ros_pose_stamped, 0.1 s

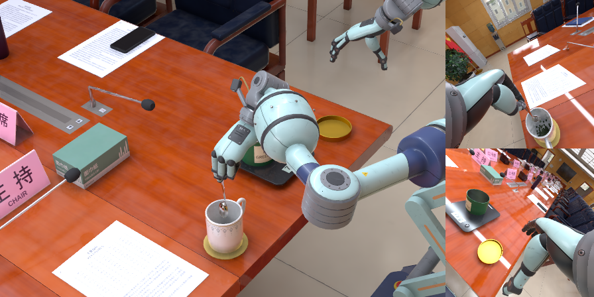R 465 -73 964, -1 0 -100, 97 26 -1, 96, tips 15 -21 117, 21 115 119, 4 116 120, -13 115 117. L 462 502 980, 15 9 -98, 4 -100 -9, 0, tips 16 -41 123, 17 -53 125, 7 -45 63, -10 -44 56. Camera -331 1417 2041, 51 -59 -63, -78 -62 -5
right_pose: {position: {x: 0.4649, y: -0.0734, z: 0.9643}, orientation: {x: -0.610, y: -0.793, z: 0.005, w: 0.003}}
right_gripper: {position: 0.0960}
right_thumb: {thumb_x: 0.0153, thumb_y: -0.0214, thumb_z: 0.1174}
right_index: {index_x: 0.0212, index_y: 0.1151, index_z: 0.1186}
right_middle: {middle_x: 0.0036, middle_y: 0.1156, middle_z: 0.1197}
right_ring: {ring_x: -0.0130, ring_y: 0.1154, ring_z: 0.1166}
left_pose: {position: {x: 0.4624, y: 0.5021, z: 0.9796}, orientation: {x: -0.996, y: -0.017, z: -0.075, w: 0.044}}
left_gripper: {position: 0.0000}
left_thumb: {thumb_x: 0.0163, thumb_y: -0.0409, thumb_z: 0.1234}
left_index: {index_x: 0.0174, index_y: -0.0526, index_z: 0.1248}
left_middle: {middle_x: 0.0065, middle_y: -0.0454, middle_z: 0.0630}
left_ring: {ring_x: -0.0102, ring_y: -0.0435, ring_z: 0.0557}

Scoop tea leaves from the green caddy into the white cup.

right_pose: {position: {x: 0.4650, y: -0.0732, z: 0.9652}, orientation: {x: -0.610, y: -0.793, z: 0.005, w: 0.002}}
right_thumb: {thumb_x: 0.0150, thumb_y: -0.0222, thumb_z: 0.1175}
right_index: {index_x: 0.0211, index_y: 0.1155, index_z: 0.1188}
right_ring: {ring_x: -0.0129, ring_y: 0.1146, ring_z: 0.1172}
left_pose: {position: {x: 0.4643, y: 0.5185, z: 0.9987}, orientation: {x: -0.997, y: -0.022, z: -0.064, w: -0.036}}
left_gripper: {position: 0.0003}
left_thumb: {thumb_x: 0.0198, thumb_y: -0.0587, thumb_z: 0.1157}
left_index: {index_x: 0.0197, index_y: -0.0345, index_z: 0.1165}
left_ring: {ring_x: -0.0102, ring_y: -0.0436, ring_z: 0.0558}
